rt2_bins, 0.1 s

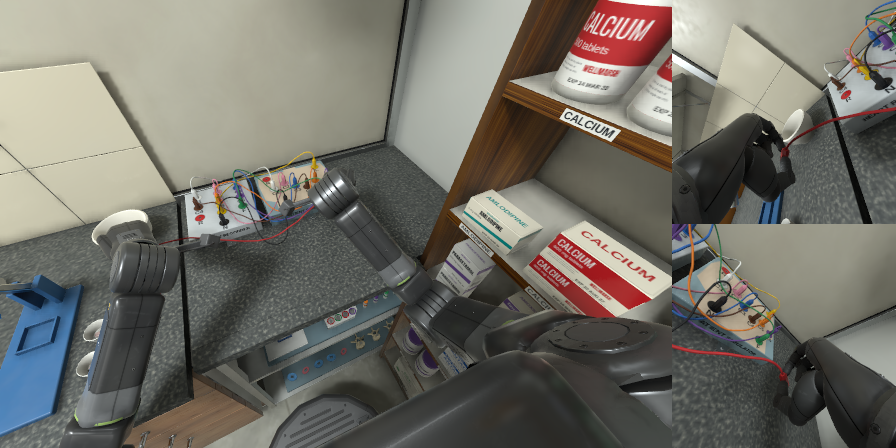R 525 -227 112, 17 -35 -92, 95 -18 25, 2, tips 17 34 106, 19 58 108, 7 45 64, -10 42 56, -22 42 51. L 510 233 126, 31 38 -87, -89 -21 -41, 2, tips 18 -34 106, 19 -57 108, 7 -45 64, -10 -43 56, -22 -42 51. Base. Camera 65 -29 572, 62 -25 -74, -37 -93 0

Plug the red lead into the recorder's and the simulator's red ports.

0 140 133 135 141 127 133 255 128 129 127 128 127 127 128 128 127 128 128 128 128 128 128 135 129 133 116 123 134 254 128 128 128 128 128 128 128 128 128 128 128 128 128 128 128 128 128 128
